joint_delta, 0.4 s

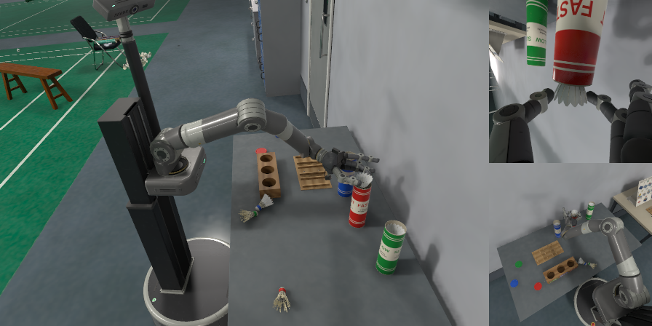R joints 7 63 34 91 75 -100 -106, 843 5 259, 79 -61 -12, 60 80 -7, 58, tips 0 -43 176, 30 110 169, 0 38 178, -30 106 170. Torso joints 777. Base. Camera 580 -1069 1133, -16 79 -59, 99 12 -9

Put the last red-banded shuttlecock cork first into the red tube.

R495513491497490501511485t500504499i500500500m500493499r500500500 B500500500
